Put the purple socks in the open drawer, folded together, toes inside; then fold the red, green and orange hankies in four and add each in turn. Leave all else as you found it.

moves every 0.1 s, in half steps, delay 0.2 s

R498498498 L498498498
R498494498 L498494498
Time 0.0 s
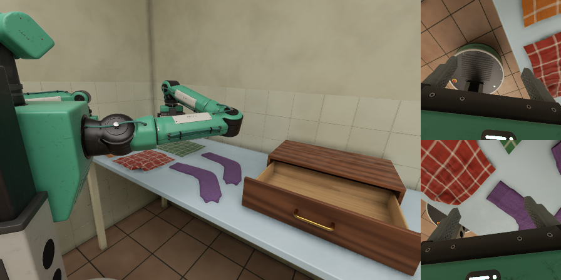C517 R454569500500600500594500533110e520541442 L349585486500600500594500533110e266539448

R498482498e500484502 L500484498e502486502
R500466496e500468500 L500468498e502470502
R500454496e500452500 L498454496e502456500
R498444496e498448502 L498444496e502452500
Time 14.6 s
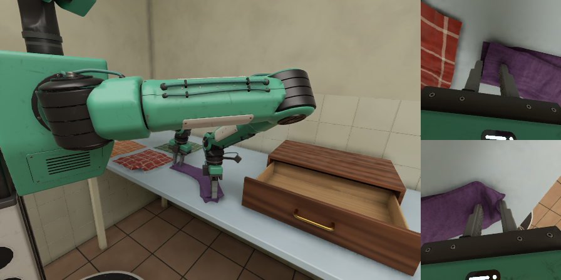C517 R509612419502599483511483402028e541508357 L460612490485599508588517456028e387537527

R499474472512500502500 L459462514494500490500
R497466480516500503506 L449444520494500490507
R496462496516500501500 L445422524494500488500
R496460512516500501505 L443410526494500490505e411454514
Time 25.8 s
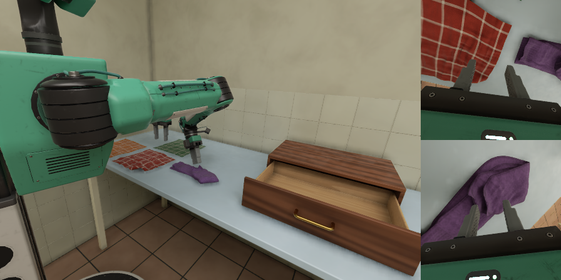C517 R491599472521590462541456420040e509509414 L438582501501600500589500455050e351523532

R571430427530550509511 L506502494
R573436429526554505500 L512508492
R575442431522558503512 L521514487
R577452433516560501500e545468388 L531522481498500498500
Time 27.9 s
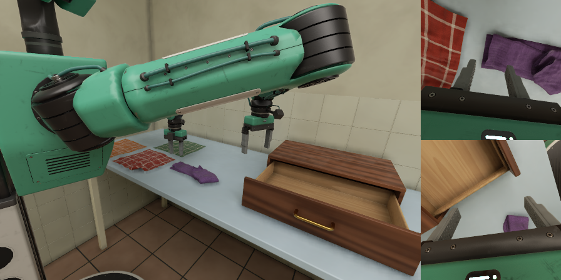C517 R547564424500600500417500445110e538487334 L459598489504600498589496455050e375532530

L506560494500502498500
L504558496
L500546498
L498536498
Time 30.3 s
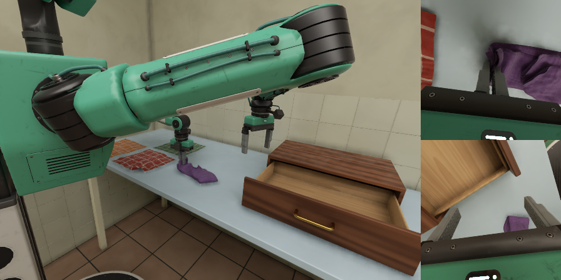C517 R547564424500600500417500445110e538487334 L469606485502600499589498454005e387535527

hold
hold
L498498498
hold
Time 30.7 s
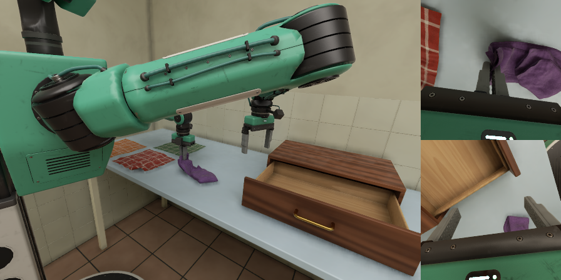C517 R547564424500600500417500445110e538487334 L469602484500600500589499454005e388534527

hold
hold
L510484492502502504500
L525470485506506510500
L541454478509510516500
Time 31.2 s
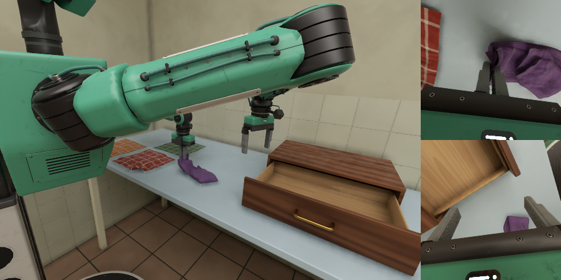C517 R547564424500600500417500445110e538487334 L469602484500600500589500454005e389534527

L549448470511514518500
L556452460515520521500
L556464452517526525500
L556484446519530525500
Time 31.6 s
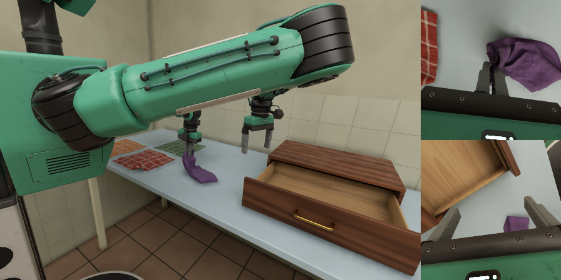C517 R547564424500600500417500445110e538487334 L478592479489599507584513447005e407528520

L554504446519532523500e609484418
L548526444519532519500
L540538448517530515500
L532548455514522511500
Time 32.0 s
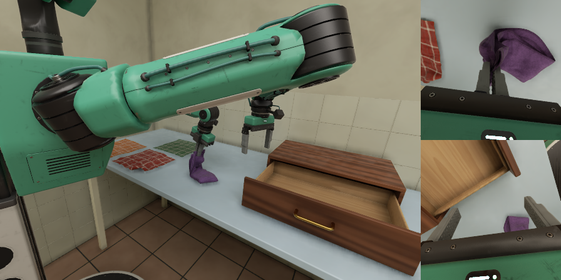C517 R547564424500600500417500445110e538487334 L491591468475594523567534434005e430524503

L523550467508514506500
L515546477
L511538482500504500513
L507522486500502498500
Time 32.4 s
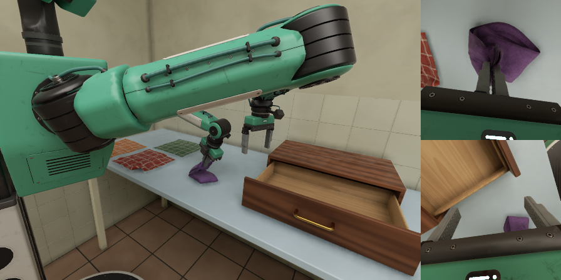C517 R547564424500600500417500444110e538487334 L497601460473590535555544429005e439530492

L504508490500500498520
L504498492
L504496490
L511490480
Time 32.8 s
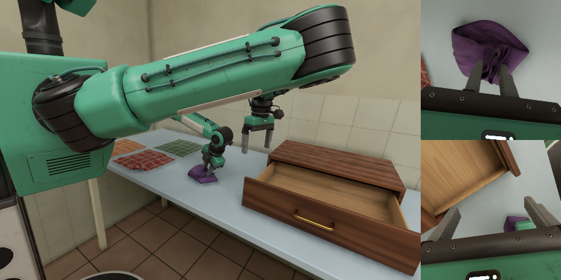C517 R547564424500600500417500445110e538487334 L500605457473590535554544429028e441532489

L517482475500500500505e519490473
L513462482494500496500e506480494
L502442500486500489504e487470527
L481426533479498483500
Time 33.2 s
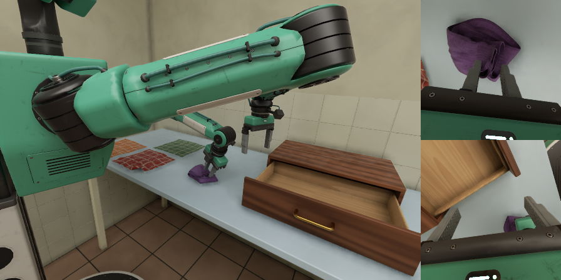C517 R547564424500600500417500445110e538487334 L502603453474590535554544428033e443530486

L460418558475496481504
L439420574475486479500
L427432573477474481500
L413448571483458483500e378494593
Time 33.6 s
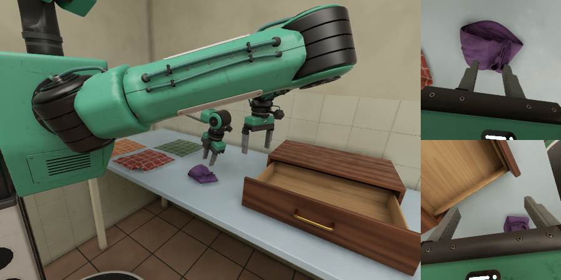C517 R547564424500600500417500444110e538487334 L498587461484597520560525424041e428523505

R496500500 L403464568487446485500e375494581
R488504508 L401478570491440486500
R473508519 L405488570492438488503
R453518536 L413500573494438490500
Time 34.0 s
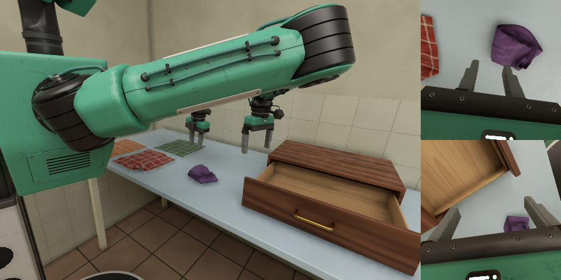C517 R547564424500600500417500445110e538487334 L480578475494600505583508445041e401522523

R434530551e499500566 L425514573496438494500
R417538565e497500586 L439526570498442496500
R407542572e492506598 L449534564500448498500
R403544576e488512604 L456536560500450500500
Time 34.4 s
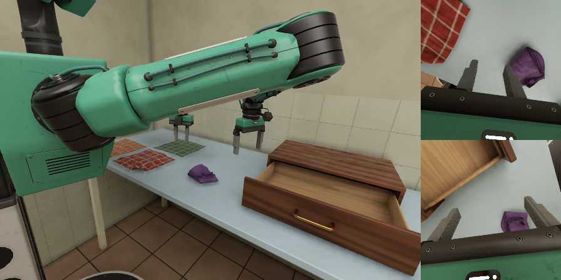C517 R536569433500600500417500445110e538487346 L463579490500600500599500487044e378525531

R403544576e484518605 L458538556500452500497
R405542576e478520605 L460536556500452500500
R405542574e472524605 L460536556500452500500
R411540568e468524599 L464534555500454500500
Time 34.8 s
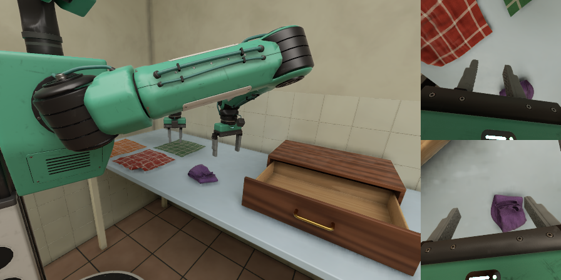C517 R517578449501600500417500444110e535490368 L454587503500600500597500523041e365528532

R419538563e466526591 L466530549500460500500
R438528548e471522569 L475524535500470500500
R459518530e480518545 L483514521502480500500
R481506513502500502500e491512522 L492506508502490500500
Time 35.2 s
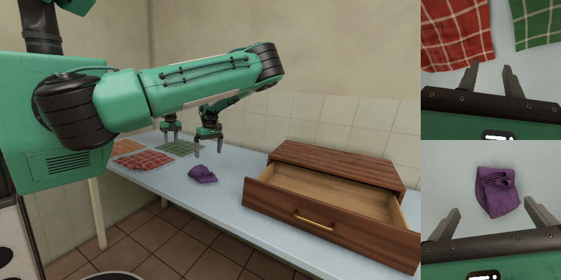C517 R498588465501600499417500444110e528494386 L446595515500600499584500554041e356530532

hold
R500498496 L500498498
L500496498500500500500
R500502498
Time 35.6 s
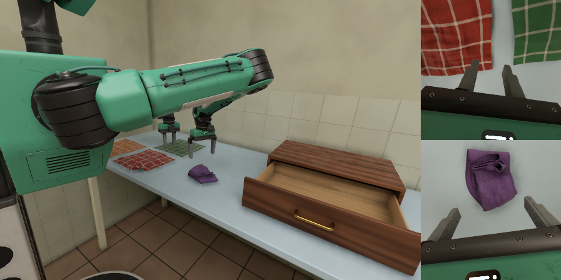C517 R495589467500600500417500445110e527495388 L445596516500600500582500558041e354530532

R504516494 L500498498
R506536488
R511564480
R511582478
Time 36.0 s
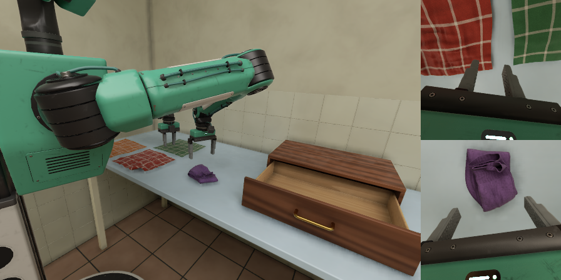C517 R496591467500600500417500444110e527497388 L445596517500600500582500558041e354530532

R509582484
R502568492
R498556496
R500542498500498500478
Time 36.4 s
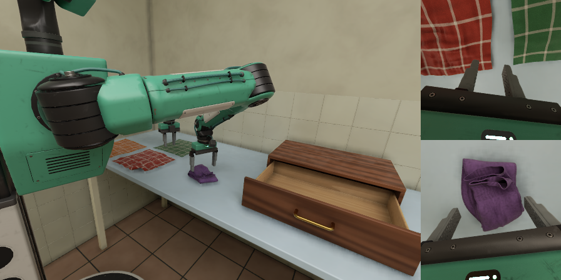C517 R498607464500600500417500444110e528507389 L445596517500600500582500558041e354530532

R502524498
R502508500500500500460
R502502498500500500490
R502502500500500500490
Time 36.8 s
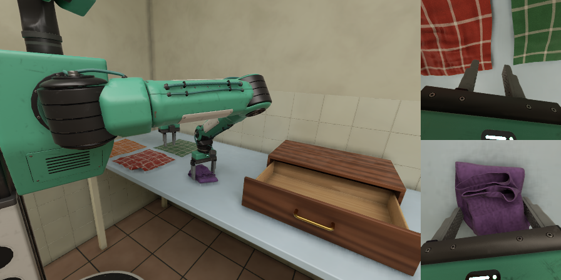C517 R498615464500600500417500444070e528511391 L445596517500600500582500558041e354530532

R504502500500500500490
R504500500500500500490e498498502
R504500500500500500490
R502500500500500500490
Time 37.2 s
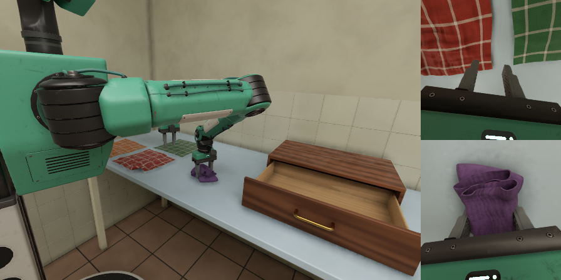C517 R498615465500600500417500444062e528510391 L445596517500600500582500558041e354530532

R502500498500500500490
R500496498500500500490
R498482496500500500490
R498464498500500502490
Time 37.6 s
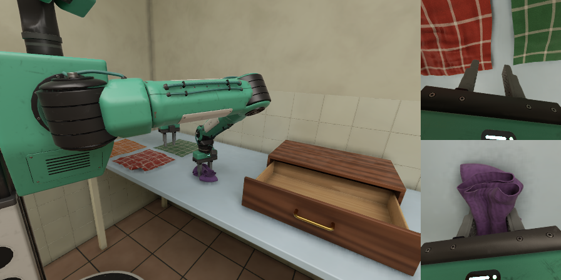C517 R499615465501600500417500444034e528510391 L445596517500600500582500558041e354531532

R500440498500500500490
R500426498
R498432496
R500450496
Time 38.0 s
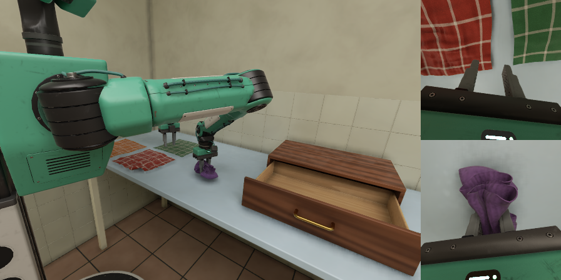C517 R499606465501600500417500444023e528504389 L445596517500600500582500558041e354531532

R500474498
R500490498
hold
hold
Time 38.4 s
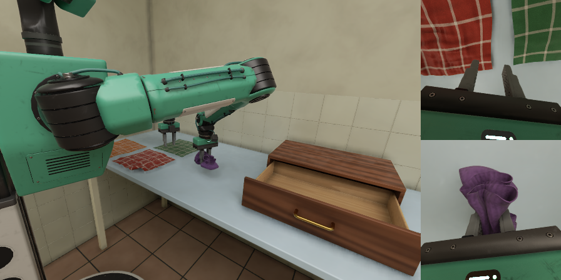C517 R499597465501600500417500444023e529500387 L445596517500600500582500558041e354531532

hold
hold
R500500496
hold
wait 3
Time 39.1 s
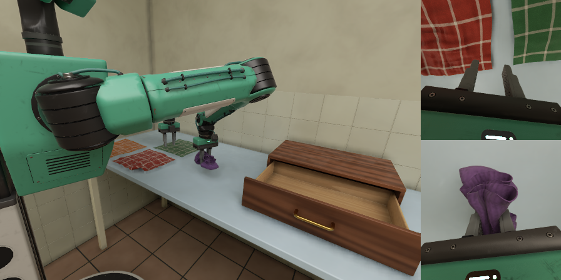C517 R499598465501600500417500444023e529500387 L445596517500600500582500558041e354531532

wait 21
R512484490502510500500
R527470483502520502500
R549448470500534502500e516466457
R566432461500546500500
R582424453500554500500
